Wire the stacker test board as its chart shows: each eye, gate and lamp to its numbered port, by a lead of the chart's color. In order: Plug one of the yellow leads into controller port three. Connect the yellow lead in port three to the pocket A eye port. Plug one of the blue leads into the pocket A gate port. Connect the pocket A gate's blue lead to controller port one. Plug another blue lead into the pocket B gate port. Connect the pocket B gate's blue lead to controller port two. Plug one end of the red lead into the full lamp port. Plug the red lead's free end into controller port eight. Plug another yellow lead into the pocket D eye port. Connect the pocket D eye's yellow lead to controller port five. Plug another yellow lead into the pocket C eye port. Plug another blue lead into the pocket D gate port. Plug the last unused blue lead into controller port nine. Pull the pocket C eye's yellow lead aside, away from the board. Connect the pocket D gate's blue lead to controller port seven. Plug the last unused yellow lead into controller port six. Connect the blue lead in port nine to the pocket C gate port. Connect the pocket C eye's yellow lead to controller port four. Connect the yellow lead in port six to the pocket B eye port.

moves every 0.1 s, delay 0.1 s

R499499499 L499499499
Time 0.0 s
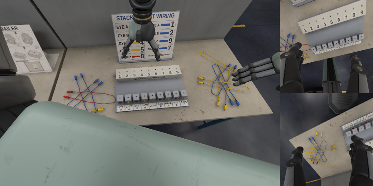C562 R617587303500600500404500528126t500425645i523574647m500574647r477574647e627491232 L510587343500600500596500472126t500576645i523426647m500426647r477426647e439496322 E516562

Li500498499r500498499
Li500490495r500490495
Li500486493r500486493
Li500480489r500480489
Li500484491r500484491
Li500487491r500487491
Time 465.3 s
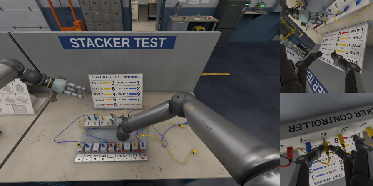C545 R472677360481558579402481490008t500486645i523578645m500512646r477578645e549583315 L417619372573565522438549562023t500521645i523398629m500481647r477401633e374563280 E500545

R501501499t500518492m500474486
R501502499m500473486
R500503499t500518492
R500504499
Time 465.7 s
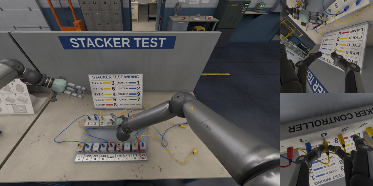C545 R472677360481558579402481490007t500486645i523578645m500511646r477578645e549583315 L417619372573565522438549562023t500521645i523398629m500481647r477401633e374563280 E500545

hold
hold
hold
hold
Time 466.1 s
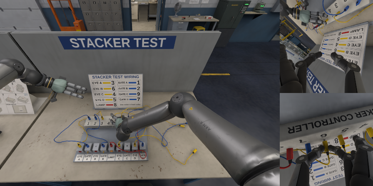C545 R472678360481558579402481490007t500486644i523578645m500511646r477578645e548583315 L417619372573565522438549562023t500521645i523398629m500481647r477401633e374563280 E500545

hold
R501503498t500522489m500468481
R501505499t500523488m500466479
R501507499
R501509499e500508497
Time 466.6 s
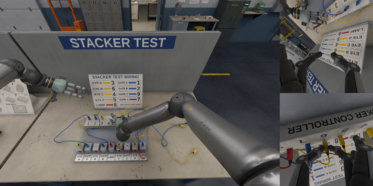C545 R472678361481557580402481490007t500487644i523578645m500511646r477578645e548584315 L417619372573565522438549562023t500521645i523398629m500481647r477401633e374563281 E500545

R501511500e501510496
R501512500e500510496
R500509500
hold
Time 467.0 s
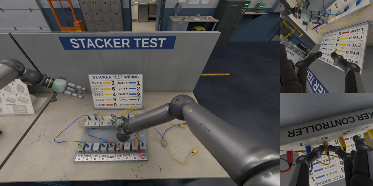C545 R472680361481557580402481490007t500488644i523578645m500512646r477578645e549586315 L417619372573565522438549562023t500521645i523398629m500481647r477401633e374563281 E500545

hold
hold
hold
R501503500t500512495m500481492
R501500499t500499500m500499500
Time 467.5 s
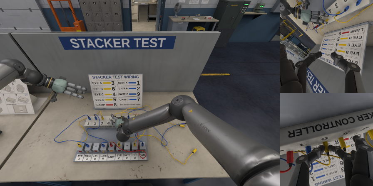C545 R472680361481557580402481490007t500488644i523578645m500512646r477578645e549586315 L417619372573565522438549562023t500521645i523398629m500481647r477401633e374563282 E500545

R501499499m500501500
hold
Rt500500499
Rt500499500m500500499
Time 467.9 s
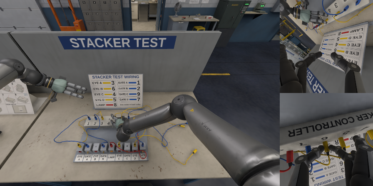C545 R472679360481558579402481490011t500485644i523578645m500514646r477578645e550586314 L417619372573565522438549562023t500521645i523398629m500481647r477401633e374563280 E500545

Rt500496500i500502499m500504500r500502499
R501499498t500494500i500513493m500506500r500512494
R504498488496500499500t500493501i500517490r500517491
R507496477491500498500t500496501i500517489m500503501
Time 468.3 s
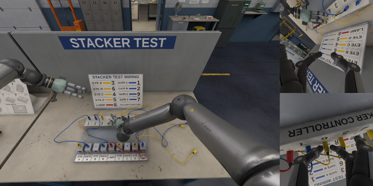C545 R473679358481560578402481490020t500481644i523587641m500519646r477587640e552586314 L417619372573565522438549562023t500521645i523398629m500481647r477401633e375563280 E500545

R508490473487500497500i500513491r500513491
R508483473484500496500i500510493r500508493
R506474481484501496500i500506495r500506495e513508498
R504466490486500496500r500504496e504501500
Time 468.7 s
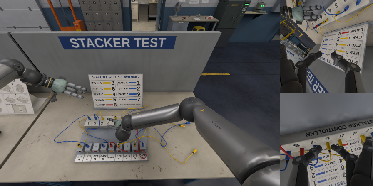C545 R475673348484576563401485494024t500479645i523601631m500520647r477599633e560590314 L417619372573565522438549562023t500521645i523398629m500481647r477401633e374563280 E500545

R507457497492498494500i500502498e498491504
R511451499496496492500i500504496e493474510
R517450501497494489500i500504496r500503498e490453515
R526453502497492486500r500502498e494438516
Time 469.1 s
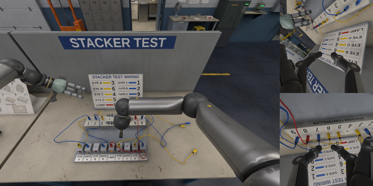C545 R480653347490582556401495488024t500479645i523600632m500520647r477599632e560579317 L417619372573565522438549562023t500521645i523398629m500481647r477401633e374563280 E500545

R537465503496491485500r500504496e505435513
R545478504496491485500r500502498e513441508
R550487505495490485500e517448503
R551495505495489486500e518451499
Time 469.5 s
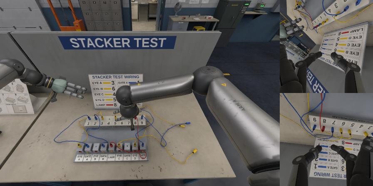C545 R499643349501586550405517474024t500479645i523599632m500520647r477602629e565554321 L417619372573565522438549562023t500521645i523398629m500481647r477401633e374563280 E500545

R552498505494489486500e515453496
R552498504494490486500e515463495
R552499504493490486500e521478495
R553499504493489487500
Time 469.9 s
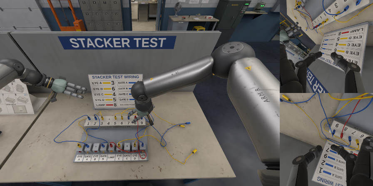C545 R522643352513589544416533458024t500479645i523599632m500520647r477602629e574538319 L417619372573565522438549562023t500521645i523398629m500481647r477401633e374563280 E500545

R554500505493489487500
R553500504492489487500
R553499505492490488500
R551499505492490488500e520493494
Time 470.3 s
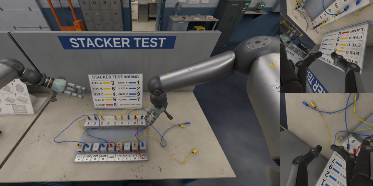C545 R545643354524590536431542441024t500479645i523599632m500520647r477602629e586535316 L417619372573565522438549562023t500521645i523398629m500481647r477401633e374563280 E500545

R552500504491489488500e520497494
R552499504491489489500e523501493
R554500504490489489500e521501493
R554500505490489489500e515499494
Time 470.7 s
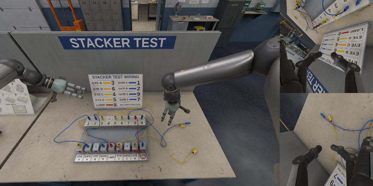C545 R567643356535590528450543425024t500479645i523599632m500520647r477602629e596534313 L417619371573565522438549562023t500521645i523398629m500481647r477401633e374563280 E500545

R553500505490489489500e514499494
R552501504490489490500e512500495
R551505504489490490500e510505497
R547512504488490490500e509517500
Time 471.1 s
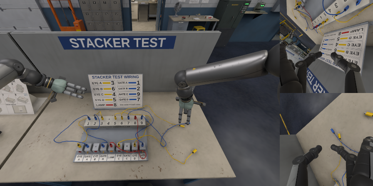C545 R587644358544588521467537413024t500479645i523599632m500520647r477602629e601533311 L417619372573565522438549562023t500521645i523398629m500481647r477401633e374563280 E500545

R533529502488490491500e496528508
R518543501488490491500e484540514
R507550500488490491500e476550516
R502552499487490492500
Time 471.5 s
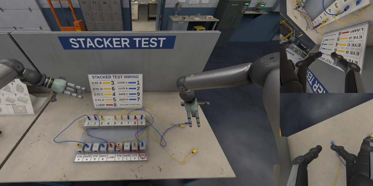C545 R599657360553584511485523404024t500479645i523599632m500520647r477602629e600544313 L416619372573565522438549562023t500521645i523398629m500481647r477401633e373563280 E500545

R500551498488490493500e469552510
R500547498489492494500e469551505
R501538497492495496500e475543501
R501524499496497498500e485531498
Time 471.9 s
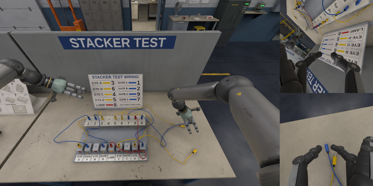C545 R599679359561579503498505400024t500479645i523599632m500520647r477602629e588566317 L417619371573565522438549562023t500521645i523398629m500481647r477401633e374563280 E500545

R502513498499498499500
hold
hold
hold
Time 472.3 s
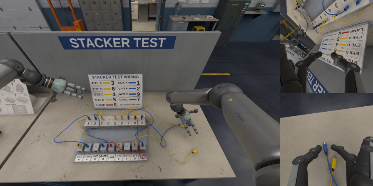C545 R599684359562579503501503400024t500479645i523599632m500520647r477602629e585574317 L417619371573565522438549562023t500521645i523398629m500481647r477401633e374563280 E500545

hold
R500504500500497500500
R499509501500494500500
R499512500500492500500e499510498
R498513500500491500500e504512495
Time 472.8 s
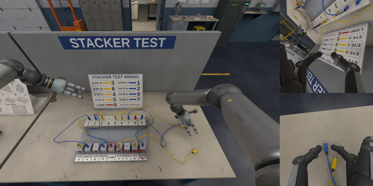C545 R599686360562579505505503400024t500479645i523599632m500520647r477602629e585575317 L417619371573565522438549562023t500521645i523398629m500481647r477401633e374563280 E500545

R499513499501494500500e503514495
R501512499501497500500e499514496
R502512499e497514496
R501510499e496512497
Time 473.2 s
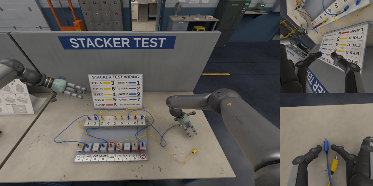C545 R598692361561578511515503401024t500479645i523599632m500520647r477602629e586581315 L417619371573565522438549562023t500521645i523398629m500481647r477401633e374563280 E500545

R501506498e497508498
R500504499
hold
hold
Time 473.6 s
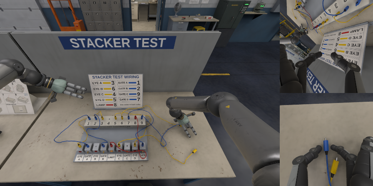C545 R599694361561578511515503401023t500479645i523599632m500519646r477602629e586583315 L417619372573565522438549562023t500521645i523398629m500481647r477401633e374563280 E500545

hold
hold
Rt500504500i500504497m500497500
Rt500505500m500496500
hold
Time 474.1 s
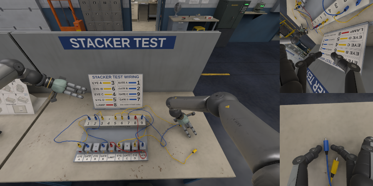C545 R598694361561578511515503401021t500480645i523601631m500519646r477603629e586583315 L417619372573565522438549562023t500521645i523398629m500481647r477401633e374563281 E500545

Rt500505500
Rt500506500m500496501
hold
Rt500506499m500496500
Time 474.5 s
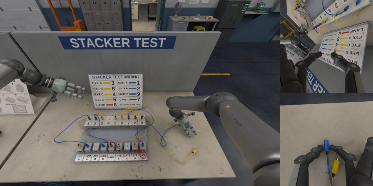C545 R598694361561578512515504401015t500483645i523603629m500516647r477603628e586583315 L417619372573565522438549562023t500521645i523398629m500481647r477401633e374563280 E500545

Rt500506500m500495500
Rt500501500m500499500
Rt500507497i500498502m500490496r500498502
Rt500513494i500495504m500480491r500494505
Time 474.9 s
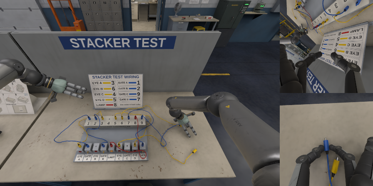C545 R598694361561578512515503401011t500485646i523603629m500514647r477603629e586583315 L417619372573565522438549562023t500521645i523398629m500481647r477401633e374563281 E500545

Rt500517492i500494505m500474487
Rt500517492i500494505m500476488
R501504497i500494505r500494505
Ri500494505r500494505
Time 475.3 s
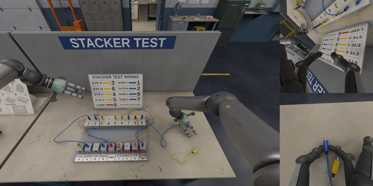C545 R598694361561578512515503401008t500486645i523596635m500512646r477602630e586583315 L417619372573565522438549562023t500521645i523398629m500481647r477401633e374563280 E500545

Ri500493505
hold
R501500497
R500494497i500497502r500494505
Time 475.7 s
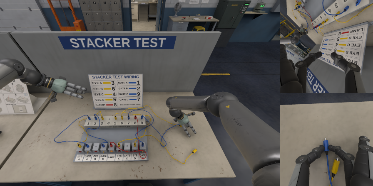C545 R598694361561578511515503401008t500486645i523589640m500512646r477601630e586583315 L417619372573565522438549562023t500521645i523398629m500481647r477401633e374563280 E500545

R498484499i500497502r500494505
R494474499t500514494i500497502m500480491r500494505
R489466498t500509496m500488495r500493505
R486461498t500508497m500490496r500493505
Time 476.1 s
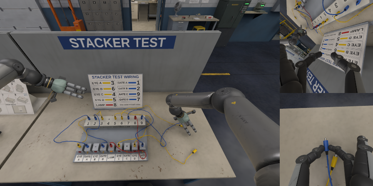C545 R595684360561579512515503401008t500486645i523586642m500512646r477594637e589575315 L417619371573565522438549562023t500521645i523398629m500481647r477401633e374563280 E500545

R486463499m500488495r500493504
R490472499t500510496m500485494r500493504e497481504
R495482499t500508497m500488495r500494504e494486504
R499493499499500500500r500494503
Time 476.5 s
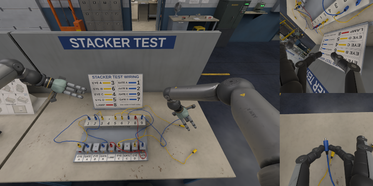C545 R591671360561578512515504401009t500486645i523586642m500513646r477585642e589567317 L417619371573565522438549562023t500521645i523398629m500481647r477401633e374563280 E500545

hold
R501500499r500498501
Rr500498501
Rr500497501
Rr500498501
R501500499
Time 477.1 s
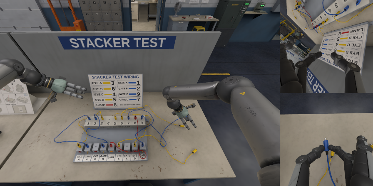C545 R590671360561579511515503401009t500486645i523586642m500513646r477579645e589566317 L417619371573565522438549562023t500521645i523398629m500481647r477401633e374563280 E500545

Rr500499500
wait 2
B496501500
B483503500
B468506500
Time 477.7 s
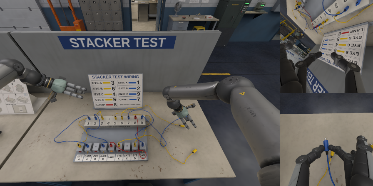C545 R590672360561579511515502401009t500486645i523586642m500513646r477578645e589566317 L417620371573565521438549562023t500521645i523398629m500481647r477401633e374563279 E500545

B459508499
B459508499
B469505500
B485502501
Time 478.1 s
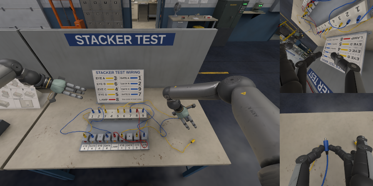C545 R591670361561578512515503401009t500486645i523586642m500513646r477578645e590566321 L416618371573564522438549562023t500521645i523398629m500481647r477401633e374563283 E500545

hold
R503507509
hold
hold
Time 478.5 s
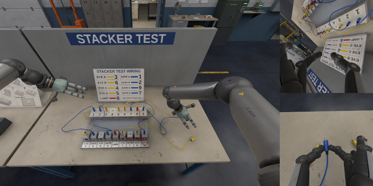C545 R591672361561579511515502401009t500486645i523586642m500513646r477578645e588567316 L417620372573565521438549561023t500521645i523398629m500481647r477401633e374563279 E500545

hold
hold
hold
hold
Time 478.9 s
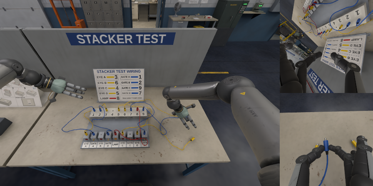C545 R591671361561578512515503401009t500486645i523586642m500513646r477578645e589566319 L416619371573565522438549562023t500521645i523398629m500481647r477401633e374563281 E500545

hold
L502500500
hold
L500497495
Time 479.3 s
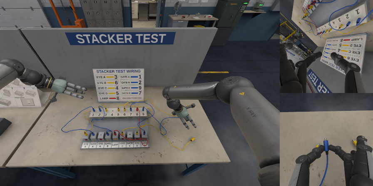C545 R590672360561579511515503401009t500486645i523586642m500513646r477578645e588567317 L417620371573565522438549562023t500521645i523398629m500481647r477401633e374563279 E500545

R498491497501500501500e497493502
R495481497503501502500e498481503
R489475497507503504500e501472502
R482475494510505506500e504472501
